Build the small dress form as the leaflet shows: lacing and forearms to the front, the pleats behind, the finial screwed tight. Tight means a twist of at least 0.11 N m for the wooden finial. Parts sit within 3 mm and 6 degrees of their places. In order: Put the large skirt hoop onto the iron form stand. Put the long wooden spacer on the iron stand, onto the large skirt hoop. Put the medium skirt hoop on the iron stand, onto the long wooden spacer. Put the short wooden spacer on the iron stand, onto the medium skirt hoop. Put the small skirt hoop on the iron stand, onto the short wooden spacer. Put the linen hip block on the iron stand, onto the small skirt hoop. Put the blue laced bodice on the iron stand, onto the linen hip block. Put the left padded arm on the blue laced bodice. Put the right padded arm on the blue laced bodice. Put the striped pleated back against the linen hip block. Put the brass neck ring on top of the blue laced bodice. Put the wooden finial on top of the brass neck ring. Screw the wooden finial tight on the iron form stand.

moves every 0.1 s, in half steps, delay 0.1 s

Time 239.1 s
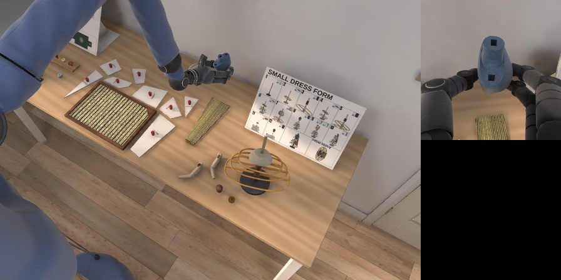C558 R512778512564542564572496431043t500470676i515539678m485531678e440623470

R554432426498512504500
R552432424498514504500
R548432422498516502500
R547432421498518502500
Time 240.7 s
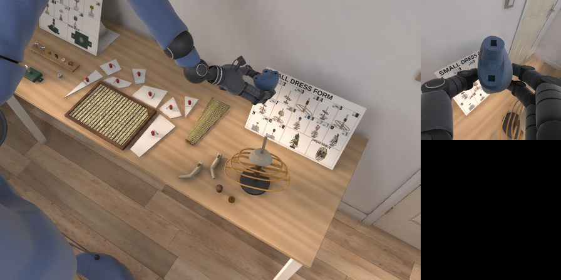C558 R545728443585549517520498402043t500470676i515539678m485531678e419591468

R512476393499538504500e502502500
R510484392501538504500
R506494394501538506500
R503502402501536508500
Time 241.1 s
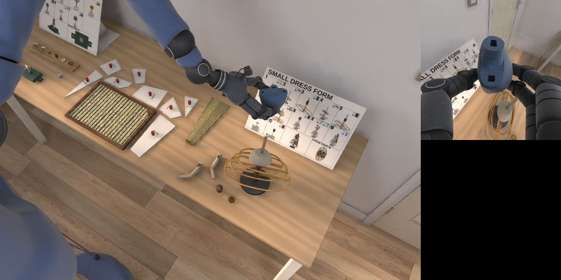C558 R547723421585552495495499400043t500470676i515539678m485531678e418589466

R501508413501530506500t500512497i500491498m500488498
R501510434503522506500
R500508450501516504500
R500504472500510502500
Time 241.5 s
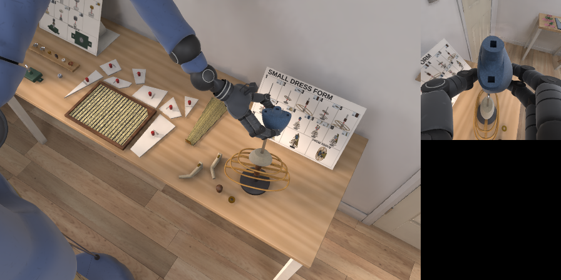C558 R548724403580556478474500403043t500469676i515538678m485531678e423590465

hold
hold
hold
hold
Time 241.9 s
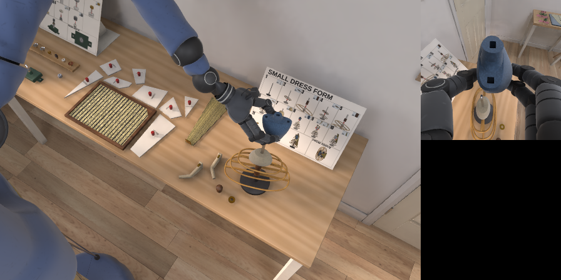C558 R548725399578557475470500405043t500469676i515538677m485531678e424590465

hold
R500500498
hold
hold
hold
